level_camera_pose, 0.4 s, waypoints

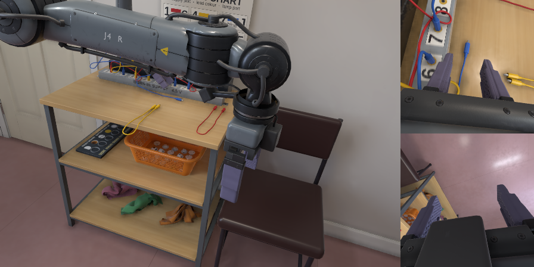R 102 331 406, 0 100 0, -45 0 -89, 94. L -99 494 1203, 66 70 -25, -35 -1 -94, 46. Base. Camera 564, 5 52 85, 100 -9 0
R525583352500600500455500411094 L475624551566570475465499406046 B500500500

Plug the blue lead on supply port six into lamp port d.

L478625550567570474464500407023 B499500500
